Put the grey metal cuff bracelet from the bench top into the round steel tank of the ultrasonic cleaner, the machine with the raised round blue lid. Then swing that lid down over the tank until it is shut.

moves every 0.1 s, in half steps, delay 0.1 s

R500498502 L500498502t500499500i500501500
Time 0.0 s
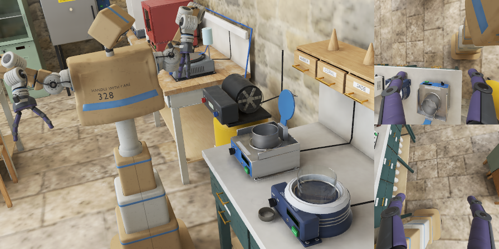C526 R329659588524582448403517482126t500426646i500574647e267604655 L480646669479591465470529591126t500575646i500426647e500595755

L510504490495496505500t500488500i500512500
L526512472488490511500i500512500
L539520454481484517500t500489500i500511500
L547526442478480519500t500493500i500511500
L549528436476478522500t500494500i500511500
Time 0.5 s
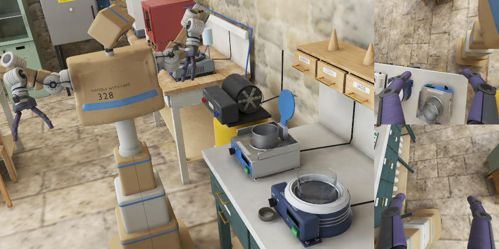C526 R329659588524582448403517482126t500426646i500574647e267604655 L485649662474585455460533585106t500562646i500439647e506598754

L550530431476478522500t500495500i500511500
L550530429476478522500t500494500i500511500
L549532426474478522500t500493500i500511500
L546532424474478520500t500492500i500511500
L546532422476476520500t500492500i500511500
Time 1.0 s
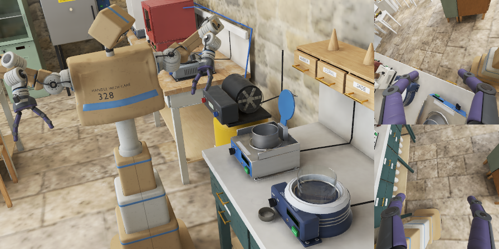C526 R329659587524582448403517482126t500426646i500574647e267604655 L498657642468568433438538568080t500552646i500456647e521612747

L547534418476476522500t500492500i500512500
L547534416474476522500t500492500i500512500
L546534414483474514500t500492500i500512500
L544532412497468505500t500489500i500513500
L539532409508466498500t500488500i500513500
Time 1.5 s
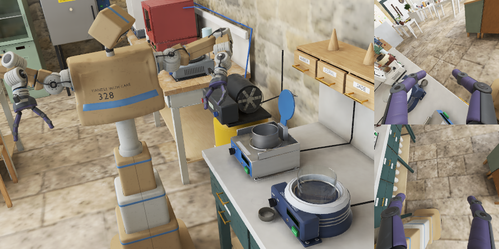C526 R329659588524582448403517482126t500426646i500574647e267604655 L511667620474550417420536547051t500539646i500472647e531626736

L541532407513464495500t500488500i500508500
L540532405515462493500t500487499i500506499
L538530405517462492500t500487499i500504499
L538530403517464492500t500496499i500508498
L535530402517466492500t500487495i500524490
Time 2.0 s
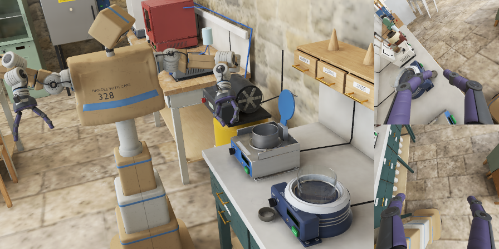C526 R329659587524582448403517482126t500426646i500574647e267604655 L523676595501561421410534525020t500520646i500484646e536649703

L535532400517464492500t500496499i500506498
L533530400517464492500t500484494i500517491
L533530400515466493500t500502503i500487505
L533532398515468493500
L530530413512472491500
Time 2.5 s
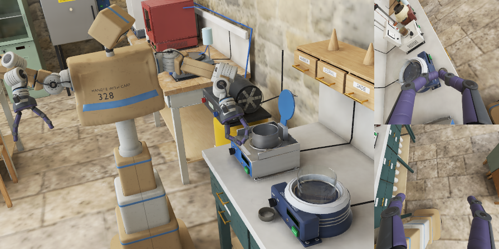C526 R329659587524582448403517482126t500426646i500574647e267604655 L533686568525572435407536504001t500512644i500494643e524651668

L524520431508476492500
L520514444507480494500
L513508468503486495500
hold
hold
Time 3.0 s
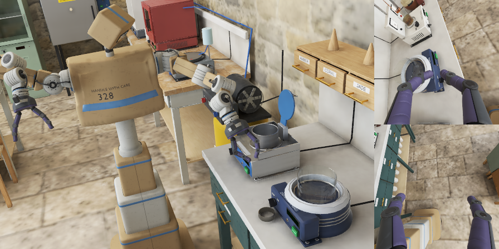C526 R328659587524582448403517482126t500426646i500574647e267604655 L538692553538575446409540492014t500515646i500485646e503642647

L503496505
hold
hold
R500502502 L498502502e493508497
R500510502e504506501 L499510504e498522498
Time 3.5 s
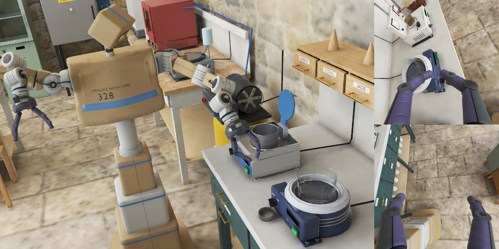C526 R329659587524582448403517482126t500426646i500574647e267604655 L539692553539575446409541491014t500515646i500485646e503642647

R501520504e505514503 L499522506e500536500
R501530504e505526503 L499532506e500550502
R499540504e504536501 L501540506e500558500
R499550504e502544500 L499552506e500566500
R501556504e501546496 L499556504e498568500
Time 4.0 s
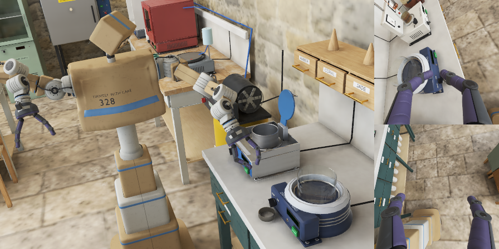C526 R329668587524582448403517482126t500426646i500574647e268610656 L539701553539575446409541491014t500515646i500485646e504653648

R500552502e501544496 L499552504e498564500
R500546502e503542497 L499546504e498560498
R499540504e504540499 L499542504500500500500e498556498
R499542504e503540497 L499542504e496554499
R501538504e503536497 L499538504e498550498
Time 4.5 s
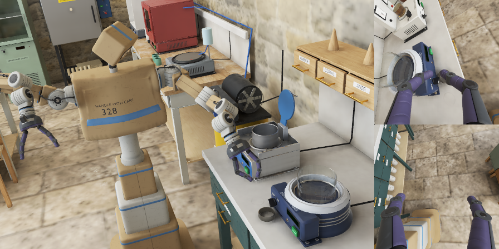C526 R329681587524582448403517482126t500426646i500574647e268622656 L539715553539575446409541491014t500515646i500485646e504670649

R501540504e503536497 L499540504e498550498
R501538504e503538497 L501538504e498550498
R500538502e503538497 L501538504e498550498
R500540502e503538497 L499540504e498552498
R498542502e503540497 L499542504e498554498
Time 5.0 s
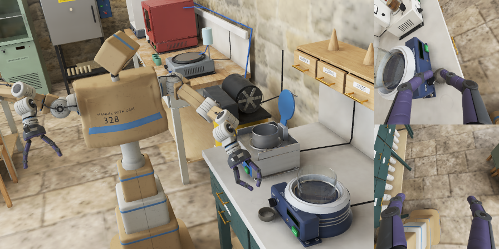C526 R329692587524582448403517482126t500426646i500574647e268633656 L539726553539575446409541491014t500515646i500485646e504684649

R499540504e502540498 L499540504e495552497
R501538504e503538497 L499538504e496550499
R501538504e503538495 L499538504e495550497
R498534502e503536497 L500536502e495548497
R498536502e503538497 L501536504e495550497
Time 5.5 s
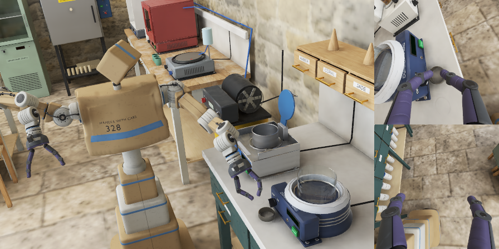C526 R329703587524582448403517482126t500426646i500574647e268644656 L539737553539575446409541491014t500515646i500485646e504698649

R500538502e503538497 L499536504e495554497
R501534504e504536499 L498534502e493556497
R501524504e505532503 L498526502e493550495
R499516504e504522501 L499516504e493538495
Le493518497
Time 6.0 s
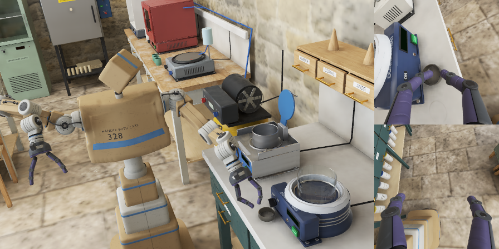C526 R329712587524582448403517482126t500426646i500574647e268654657 L539746553538575446409540491014t500515646i500485646e503712649

hold
R500498502
hold
hold
L504506501502500500500
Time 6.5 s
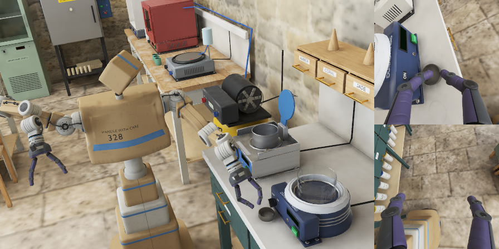C526 R329713587524582448403517482126t500426646i500574647e268655657 L539746553539575446409541491014t500515646i500485646e503715649

L508514500504498501500
L510526500507496503500
L508534500
L507538503504498501500
L505534503
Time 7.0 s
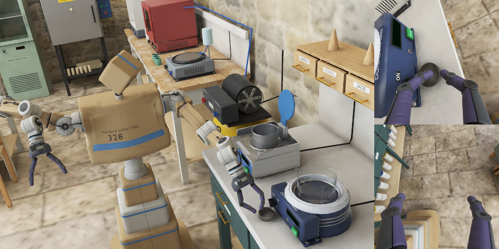C526 R329713587524582448403517482126t500426646i500574647e268655657 L541752552539577450409540491014t500515646i500485646e501712647

L503524503
L499516504500500500500
L495508507502502502500
L490500510505502503500
L483498516509504504500
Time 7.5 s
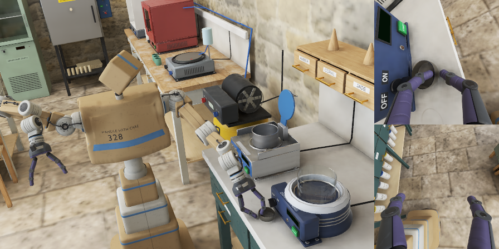C526 R329713587524582448403517482126t500426646i500574647e268655657 L541758552538578451408540492013t500514646i500485646e500711646

L478498519511506504500t500496500i500504500
L476498520513508505500
L478498519514508507500i500505500
L479496517512506506500t500496500i500505500
L483496514509504504500i500505500
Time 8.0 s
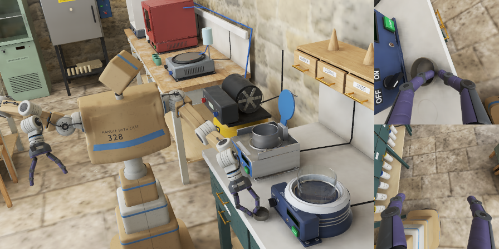C526 R329713587524582448403517482126t500426646i500574647e268655657 L535758556532585458407536502005t500510646i500488647e499711645

Lt500496501i500505500
Lt500496498i500508496
Lt500486492i500524487
Lt500477485i500536475
Lt500474483i500539472
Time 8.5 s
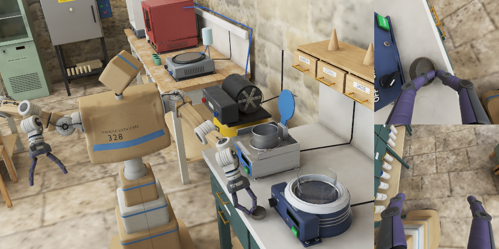C526 R329713587524582448403517482126t500426646i500574647e268655657 L534758557530587461406534504000t500507645i500492646e499709645

Lt500474483i500539472
L499494506t500474483i500539471
L498492509
hold
L499498506
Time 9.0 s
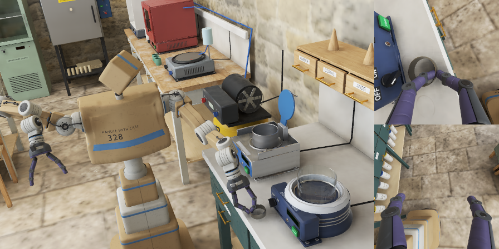C526 R329713587524582448403517482126t500426646i500574647e268655657 L533757557530587460406534504000t500506644i500493645e499710645

hold
hold
L499496504
R501492504 L499490504
R501484504e504484499 L499482504e496488499
R499474504e502472500 L499474504e494482499
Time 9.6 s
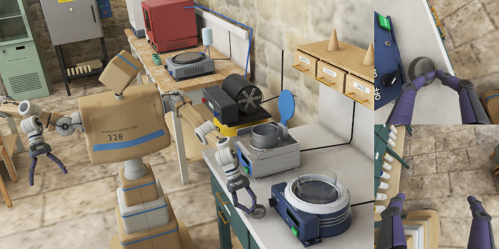C526 R329712587524582448403517482126t500426646i500574647e268655658 L533757557530587461406534504000t500506644i500493645e499710645

R498466502e502462498 L499466504e494472501
R500460502e503456497 L499460504e494464499
R501454504e504454499 L501452504e494460499
R501448504e504452501 L501448504e494456499
R501450504e504452501 L499450504e496456499
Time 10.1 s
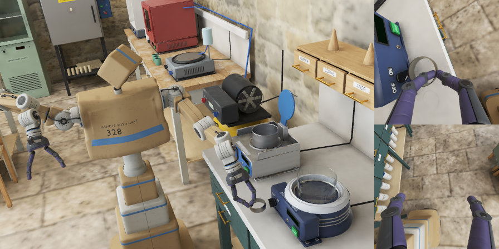C526 R329705587524582448403517482126t500426646i500574647e269646659 L533749557530587460406534504000t500506644i500493645e498703645

R500458502e503456497 L499458504e496460499
R500460502e501458496 L499460504e496460499
R500458502e502456498 L499458504e496456499
R499460504e502458498 L499460504e496458499
R499460504e502458498 L499460504e496458499
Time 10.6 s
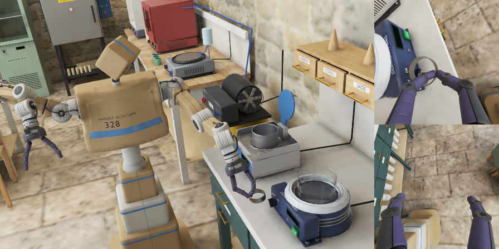C526 R329692587524582448403517482126t500426646i500574647e269635659 L533737557530587460406534504000t500506644i500493645e497693645

R501460504e501458496 L499460504e496458499
R500458502e503456495 L499458504e496456499
R500460502e503458495 L501460506e498458498
R501458504e503458497 L501458506e498458498
R501456504e503456497 L499456504e496456499
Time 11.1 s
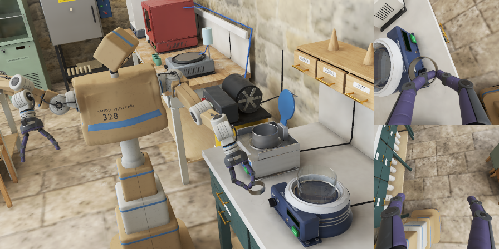C526 R329682587524582448403517482126t500426646i500574647e269624659 L533727557530587460406534504000t500506644i500493645e496683645

R501458504e502456498 L499456504e496456499
R498458502e501456496 L499456504e496454499
R501458504e501456496 L499458504e496454499
R501458504e503456495 L499458504e496456499
R501458504e503456495 L499458504e496456499
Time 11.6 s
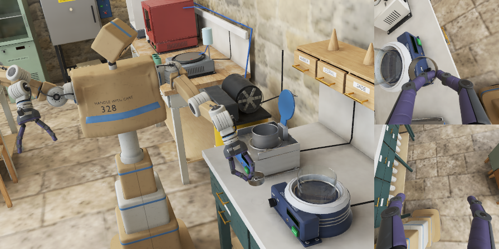C526 R329672587524582448403517482126t500426646i500574647e269614660 L533716557530587460406534504000t500506644i500493645e495673645

R500454502e503454497 L499454504e498454498
R501456504e503456495 L499456506e498456498
R501460504e501458496 L499460506e496456499
R501458504e501456496 L499458504e495454497
R500456502e503454495 L499456504e495452497
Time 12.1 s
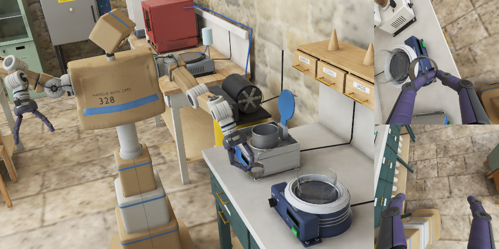C526 R329661587524582448403517482126t500426646i500574647e270603660 L533706557530587460406534504000t500506644i500493645e495663645

R501454504e503454495 L499454506e497454497
R501454504e503454497 L501454506e498454498
R501456504e501456496 L501456506e495454497
R501456504e503456495 L499456506e495454497
R501456504e503456495 L499456504e495454497
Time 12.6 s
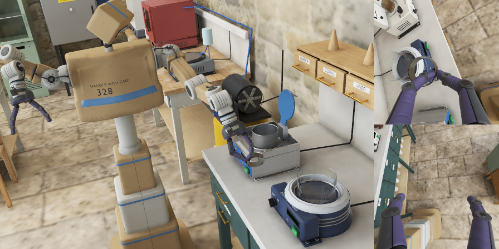C526 R329650587524582448403517482126t500426646i500574647e270592660 L533695557530587460406534504000t500506644i500493645e494652645

R498456502e503456497 L499456504e495454497
R498460502e501458496 L499460506e495456497
R501466504e500460492 L499468506e495458497
R501476504e500468490 L499476504e495464497
R501484504e503480493 L499482504e495476497
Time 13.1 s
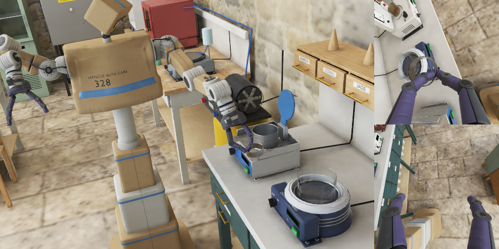C526 R329641587524582448403517482126t500426646i500574647e269581660 L533685558530587461406534504000t500506644i500493645e493642645

Re503490495 Le495488497
hold
hold
hold
L508500527497490503500
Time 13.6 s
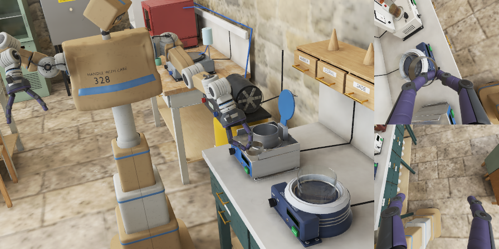C526 R329639587524582448403517482126t500426646i500574647e269579659 L533684557530587461406534504000t500506644i500493645e492640645

L517504547494478508500
L523508565492472512500t500473482i500540469
L526508570492468512500t500472481i500541468
L528510572492464512500
L526510570492464512500
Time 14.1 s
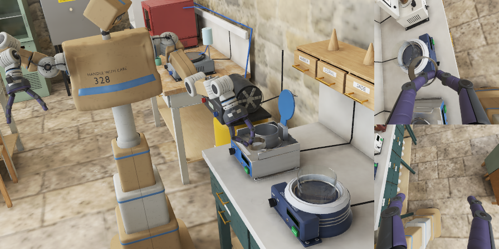C526 R329639587524582448403517482126t500426646i500574647e269579659 L537685568531587461405528485000t500505644i500493645e494653652

L526510568494466512500
L526510568494466512500
L526512570492464512500
L526510570492464512500
L526510570493464514500
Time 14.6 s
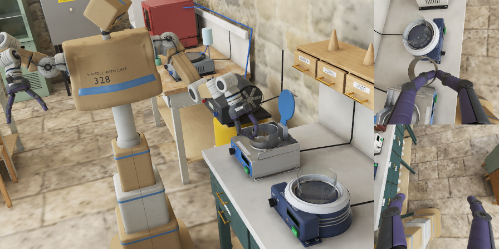C526 R329639587524582448403517482126t500426646i500574647e269579659 L544688586533588465412515454000t500505644i500493645e497664662

L528510570493466514500
L526512568494466512500
L526510568494466512500
L526510568492466512500
L526510568492466512500
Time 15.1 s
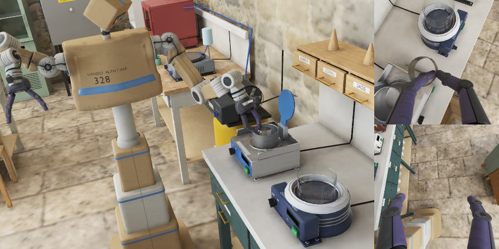C526 R329639587524582448403517482126t500426646i500574647e269579659 L550692602534589469428503431000t500505644i500493645e500671672

L526512570494464512500
L525510566494466512500
L527510568492466512500
L525510566492466512500
L525510566494466512500
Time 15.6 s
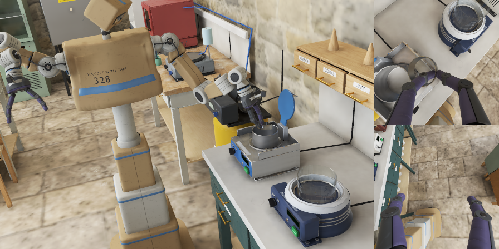C526 R329639587524582448403517482126t500426646i500574647e269579659 L558695621532591473456489411000t500505644i500493645e503675681

L526512568494466512500
L526512570492466512500
L526512568492466512500
L526512568492464512500
L525510566494466512500
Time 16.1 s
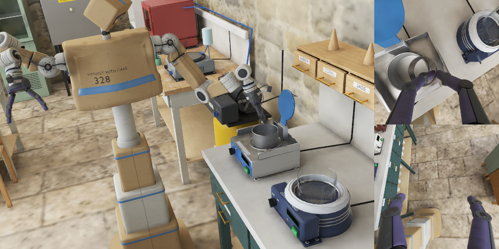C526 R329639588524582448403517482126t500426646i500574647e269579659 L565699638530592476486479403000t500505644i500493645e504677689

L524510560494468512500
L520508551496474509500
L509504533497484505500
hold
L498496502
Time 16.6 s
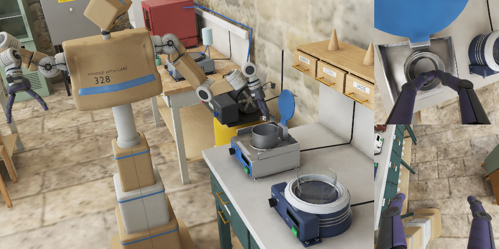C526 R329639588524582448403517482126t500426646i500574647e270579659 L570702652528593478512474404000t500505644i500493645e506677694

hold
hold
hold
L498498500
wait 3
L497518503500500502500
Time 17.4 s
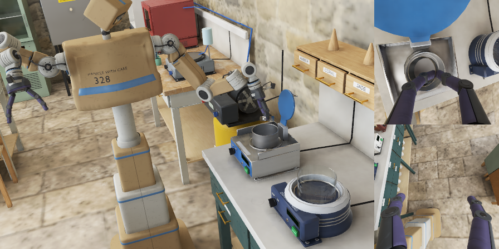C526 R329639588524582448403517482126t500426646i500574647e270579659 L570702652528593478513474404000t500505644i500493645e506677694

L495542505
L495560505
L497566505
L498568502
L498568502
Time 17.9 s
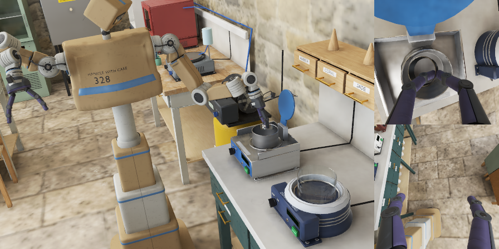C526 R329639588524582448403517482126t500426646i500574647e270579659 L569716652527594478513474404000t500505644i500493645e499680691

L498556502
L498544502
L498532502
L498530502t500478487i500533478
L498520502t500492496i500512495
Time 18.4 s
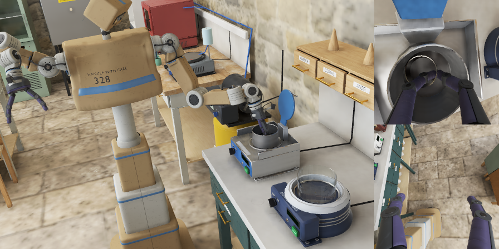C526 R329639587524582448403517482126t500426646i500574647e270579659 L569729652527594478513474404000t500506644i500494645e493682684

L500510502t500500499i500499501
Lt500502499i500496501
Lt500503499i500494501
Lt500502499i500496500
L498498502
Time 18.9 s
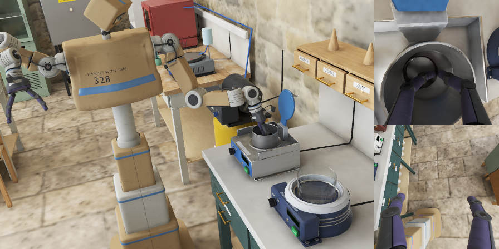C526 R329639587524582448403517482126t500426646i500574647e270579659 L569731652527594479513474404004t500510645i500489646e491682683

L498494502t500502501i500498500
L500476502t500503501
L500458502i500498501
L500466502t500502501e519494504
Le516486482
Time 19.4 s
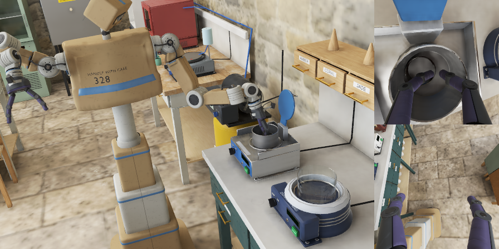C526 R329639587524582448403517482126t500426646i500574647e270579659 L569726652528594479513474404010t500514645i500487646e493682685

L500496502t500501501i500499500e515478468
Le516472460
Le514468454
Le511462448
L500496502e508458443
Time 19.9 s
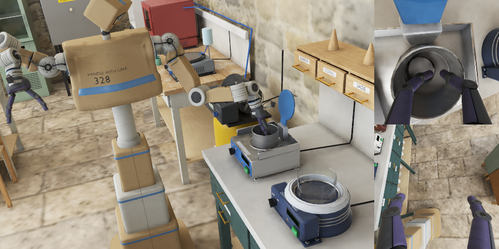C526 R329639587524582448403517482126t500426646i500574647e270579659 L569726652527594478513474404013t500515646i500486647e496677677

Le507452441
Le505448439
Le505442441
L498498502e506438445
Le510434453
